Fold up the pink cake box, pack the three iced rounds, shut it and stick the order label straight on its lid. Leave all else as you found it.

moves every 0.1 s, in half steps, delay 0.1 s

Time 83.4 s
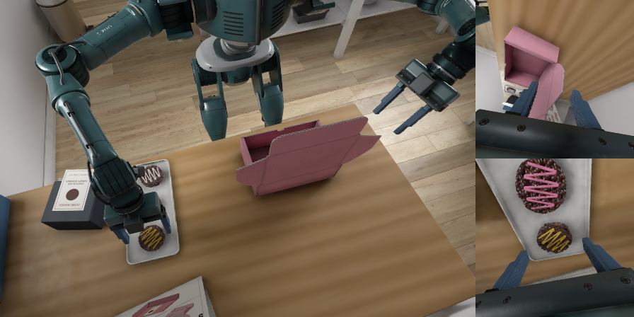C561 R444669293507596475597500525090e401607370 L583625346449581471550500413056e630601432

R499528498
R500514500
hold
hold
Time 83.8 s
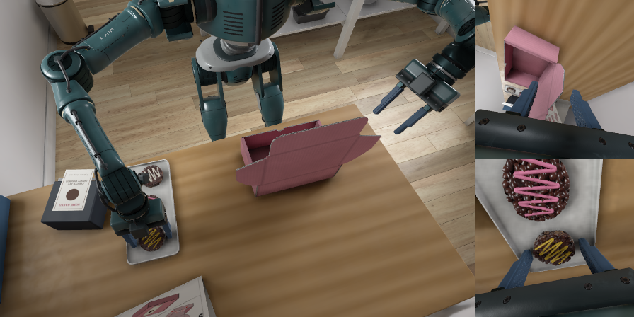C561 R445676293507596475597500525078e402610369 L583625346449581471550500413056e630601432

R500500500500500500478
hold
hold
hold
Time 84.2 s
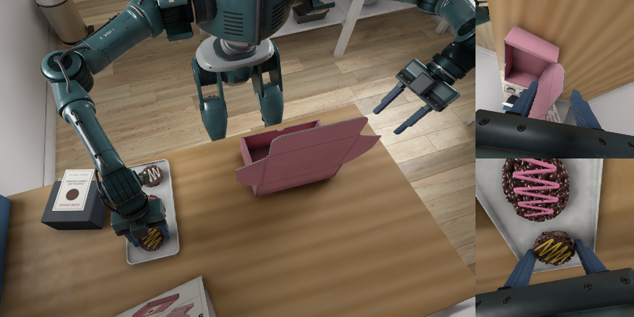C561 R445676293507596475597500525065e402610369 L583625346449581471550500413056e630601432

hold
hold
hold
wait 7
R502452506
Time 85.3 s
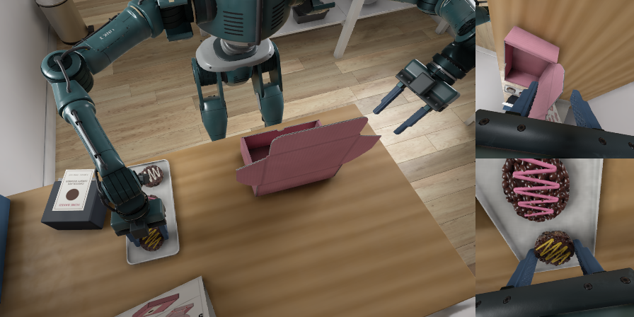C561 R445676293507596475597500525061e402610369 L583625346449581471550500413056e630601432

R508408516e487464511 Le499500498
R525404546
R538436578 L501500502
R549458595
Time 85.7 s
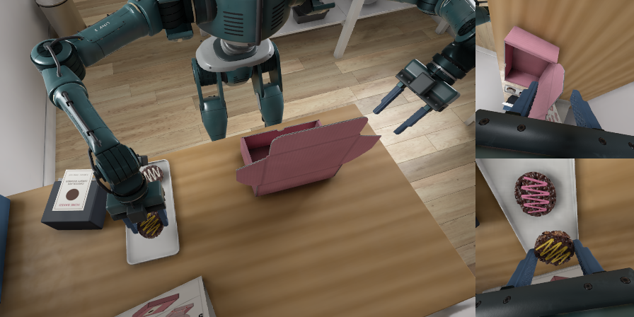C561 R448660300506596474597500525061e399605372 L583626346449581471550500413056e630601432

R553468602
R560474604
R568478597
R589484572e529484473
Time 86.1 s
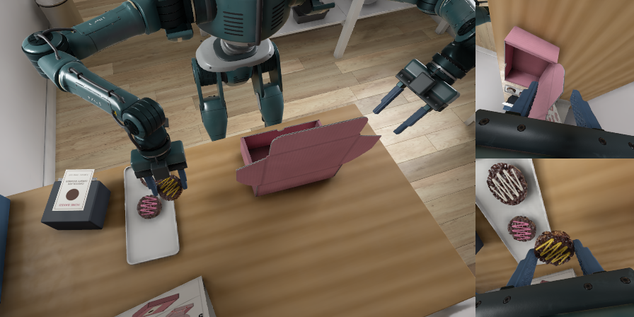C561 R459654321506596474597501525061e393603377 L583625346449581471550500413056e630601433

R608492549e555478451
R619498532502500499500
R622500522
R624498520
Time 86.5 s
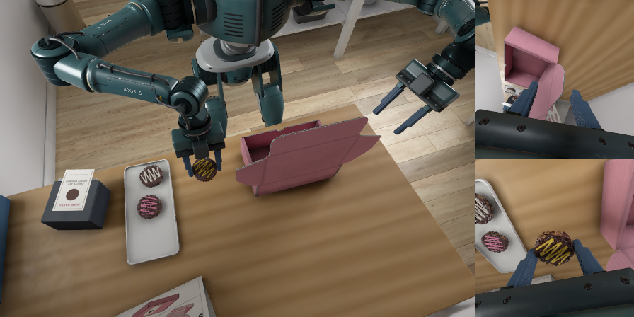C561 R481652331506597475597501525061e404599368 L583626346449581471550501413056e630602432

R622500522
R621500523e606486458
R621500523e611484467
R619500524
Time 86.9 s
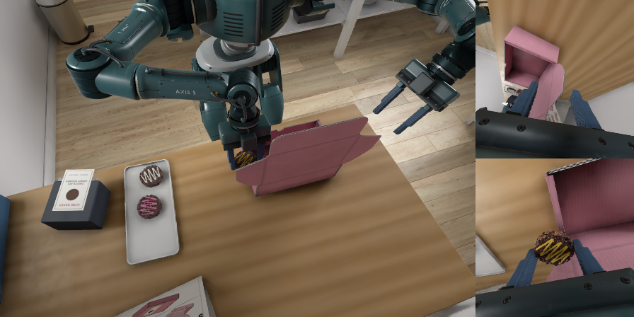C561 R507652336506597475597501525061e426597357 L583625346449581471550500413056e630602432

R619500524499500498500
R621500523
R619502524
R610514523e605506510
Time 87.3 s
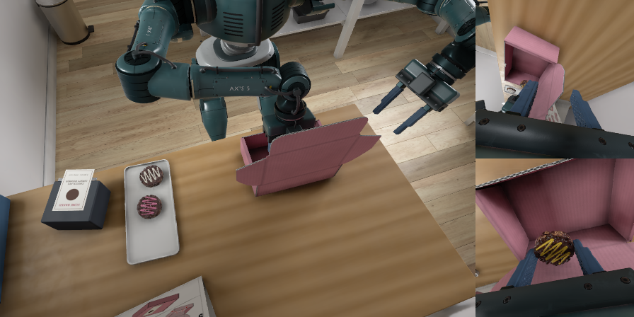C561 R532652341506597475597501524061e451596353 L583626346449581471550500413056e630602432

R597524521e590506515
R557520512e555510510
Re514504504
hold
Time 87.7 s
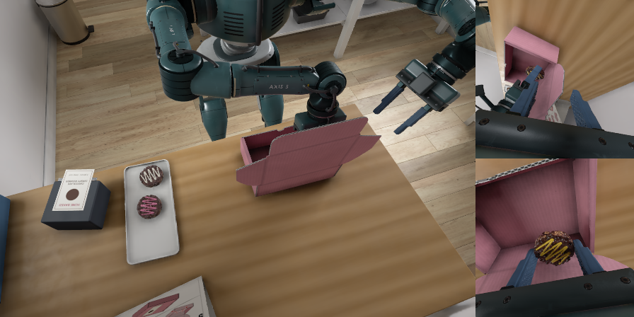C561 R548656345506597475597500525061e470598356 L583626346449581471550500413056e630601433

R497500499
R500506500
R500534500
R498566501
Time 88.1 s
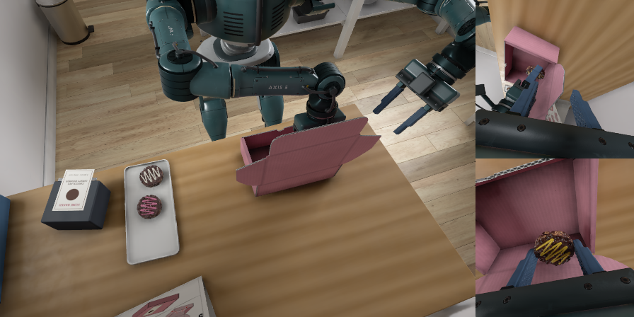C561 R548657344506597475597500525061e470598356 L583626346449581471550500413056e630602433

R498582501
R498580501
R500558500
R500538500498498501517
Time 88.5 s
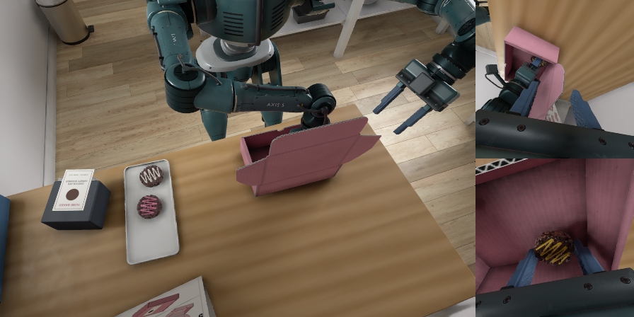C561 R548673344506597475597500525061e470607355 L583626346449581471550500413056e630602433

R500516500
R498504501500500500500
R500500500
R500500500
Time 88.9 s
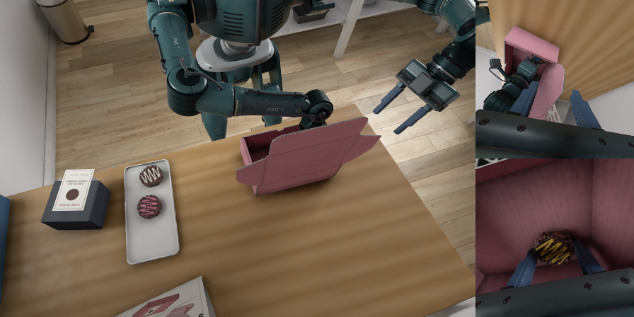C561 R548676344506597475597500525061e471609355 L583626346449581471550500413056e630602433

hold
hold
hold
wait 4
R500470500
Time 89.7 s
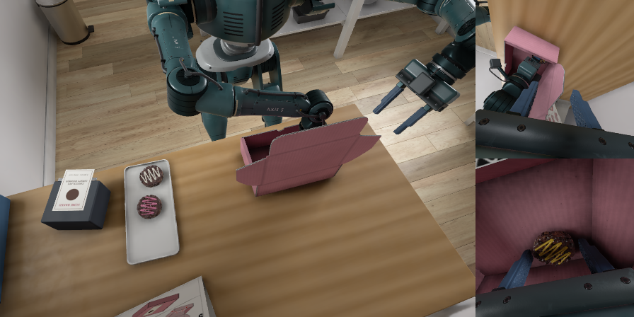C561 R548676344506597475597500525078e471609355 L583626346449581471550500413056e630602433

R500440500e496460499
R500426500
R496426499
R476422498
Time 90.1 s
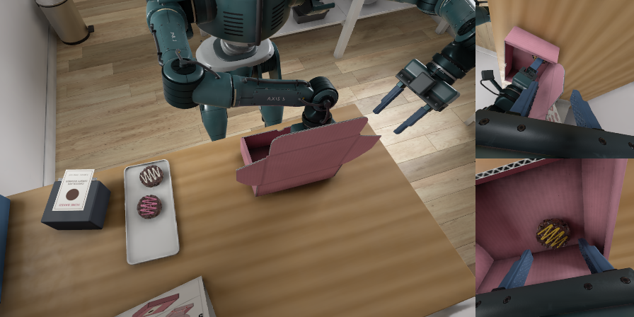C561 R548664344506597475597500525078e470603355 L583625346449581471550500413056e630601432

R449422493
R414450490
R387484487502500499512e387488491
R374500485e377494499
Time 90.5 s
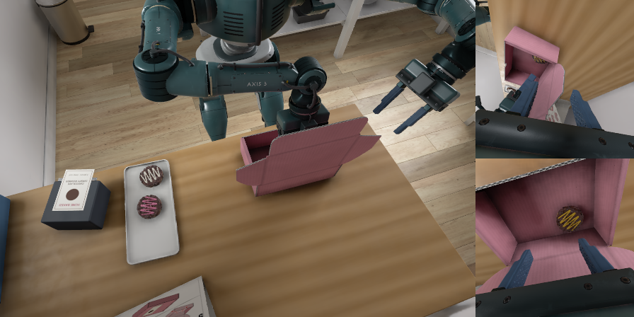C561 R534651343507596474597500525078e459596354 L583626346449581471550500413056e630602433

R372504486
R371504488
R372504486
R374508479
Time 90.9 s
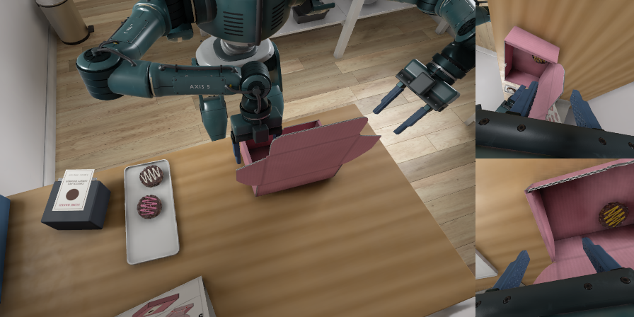C561 R507652340507596475597499525090e432596355 L583626346449581471550500413056e630601433

R374512468e388508550
R378518460
R382520455
R382522453501500502500
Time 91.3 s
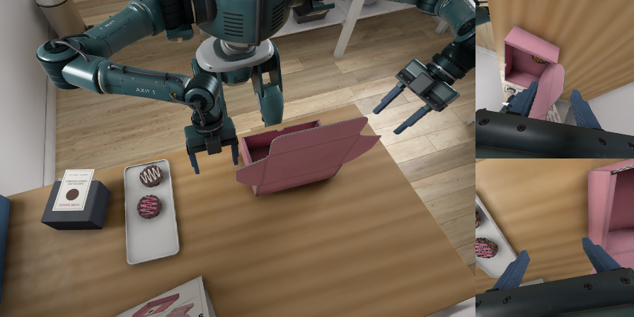C561 R482654333507597475597499525090e408599365 L583626346449581471550500413056e630602432

R383520450
R381522451
R381522451
R381522451e463508545
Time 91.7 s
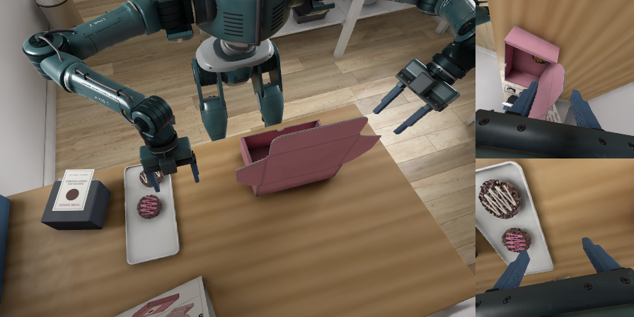C561 R457659322507597475597499526090e393604377 L583625346449581471550500413056e630602432

R391520456e471502538
R431512472
R476504492
hold
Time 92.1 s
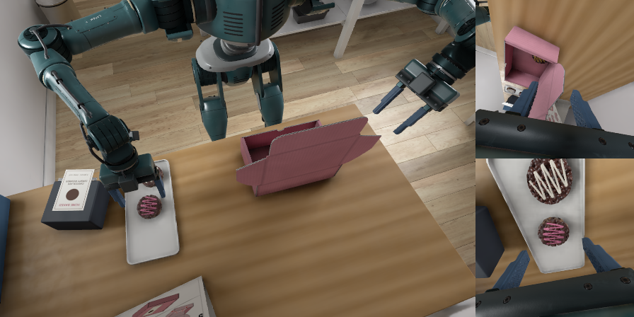C561 R439662315508597475597499526090e386605385 L583625346449581471550500413056e630601433

hold
hold
hold
R502500499
hold
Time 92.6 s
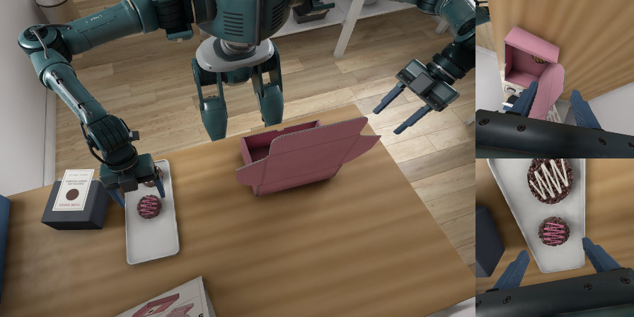C561 R439662315507596475597500525090e386605385 L583626346449581471550500413056e630601433

R502500499
hold
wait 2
R500522500
R501544497
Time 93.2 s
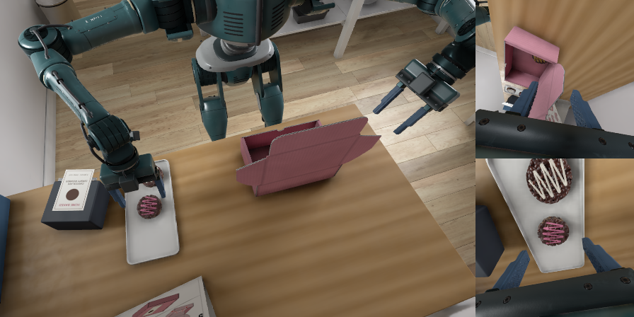C561 R439662315507596475597500525090e386605385 L583626346449581471550500413056e630601433

R501554496
R501552496501500502488
R500540500
R500526500
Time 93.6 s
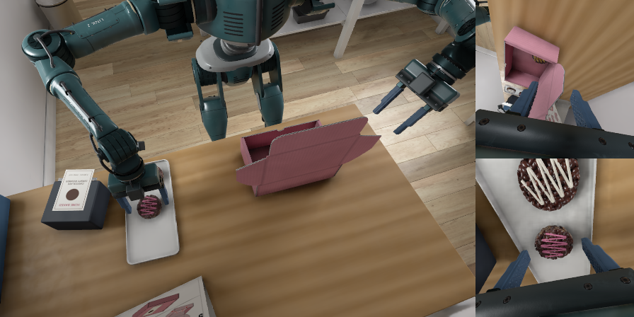C561 R440673314506597475597500525083e388607384 L583626346449581471550500413056e630601433

R500514500
hold
hold
R500500500500500500479
hold
